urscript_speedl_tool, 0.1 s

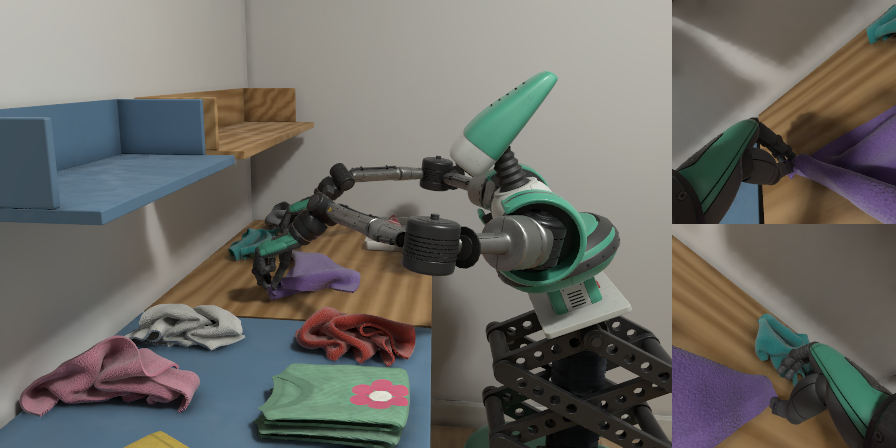R -114 464 1761, -13 99 2, -98 -13 16, 34, tips 15 22 124, 24 71 125, 6 71 125, -10 40 66, -21 39 59. L -151 467 1374, -13 99 2, 98 14 -15, 0, tips 14 -39 125, 25 -51 126, 7 -53 126, -10 -43 56, -22 -42 51. Base. Camera 511, 0 23 97, 100 0 0

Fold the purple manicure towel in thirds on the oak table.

speedl(in_tool([0.000, 0.000, 0.000, 0.00, 0.00, 0.00]), a=5) # right
rq_move(164) # right
set_thumb([0.000, 0.000, 0.000]) # right
set_index([0.000, 0.000, 0.000]) # right
set_middle([0.000, 0.000, 0.000]) # right
set_ring([0.000, 0.000, 0.000]) # right
set_little([0.000, 0.000, 0.000]) # right
speedl(in_tool([0.000, 0.000, 0.000, 0.00, 0.00, 0.00]), a=5) # left
rq_move(255) # left
set_thumb([0.000, 0.000, 0.000]) # left
set_index([0.000, 0.000, 0.000]) # left
set_middle([0.000, 0.000, 0.000]) # left
set_ring([0.000, 0.000, 0.000]) # left
set_little([0.000, 0.000, 0.000]) # left
set_base([0.000, 0.000, 0.00])
